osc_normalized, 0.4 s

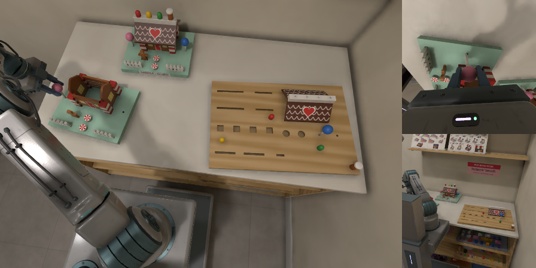R 506 456 98, 8 -29 -95, 99 13 5, 34. Base. Camera 144 -149 797, 34 5 -94, 13 -99 0

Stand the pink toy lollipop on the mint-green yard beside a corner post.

[-0.006, 0.004, -0.015, -0.172, -0.079, -0.001, 1.00, 0.000, 0.000, 0.000]
